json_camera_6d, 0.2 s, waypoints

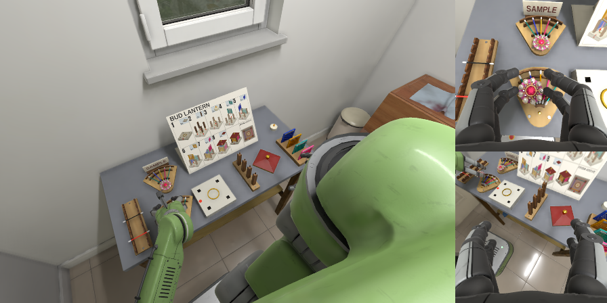R 253 79 700, -64 17 75, 46 -70 55, 126, tips 18 -74 147, 18 74 147, -18 74 147, -18 -74 147. L -226 211 773, -35 2 94, 85 -42 33, 40, tips 18 28 147, 18 -28 147, -18 -30 147, -18 30 147. Base. Camera 814, 0 -61 -79
{"right": {"position": [0.253, 0.079, 0.700], "rotation": [-0.616, -0.694, -0.373, 0.458, -0.700, 0.547], "gripper": 0.126, "thumb": [0.018, -0.074, 0.147], "index": [0.018, 0.074, 0.147], "middle": [-0.018, 0.074, 0.147], "ring": [-0.018, -0.074, 0.147]}, "left": {"position": [-0.226, 0.211, 0.773], "rotation": [-0.398, -0.907, -0.134, 0.847, -0.420, 0.325], "gripper": 0.040, "thumb": [0.018, 0.028, 0.147], "index": [0.018, -0.028, 0.147], "middle": [-0.018, -0.030, 0.147], "ring": [-0.018, 0.030, 0.147]}, "base": [0.000, 0.000, 0.000]}

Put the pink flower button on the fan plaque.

{"right": {"position": [0.253, 0.078, 0.700], "rotation": [-0.616, -0.694, -0.373, 0.458, -0.701, 0.546], "gripper": 0.126, "thumb": [0.018, -0.074, 0.147], "index": [0.018, 0.074, 0.147], "middle": [-0.018, 0.074, 0.147], "ring": [-0.018, -0.074, 0.147]}, "left": {"position": [-0.197, 0.228, 0.766], "rotation": [-0.393, -0.912, -0.118, 0.856, -0.409, 0.315], "gripper": 0.040, "thumb": [0.018, 0.028, 0.147], "index": [0.018, -0.027, 0.147], "middle": [-0.018, -0.019, 0.145], "ring": [-0.018, 0.018, 0.144]}, "base": [0.000, 0.000, 0.000]}
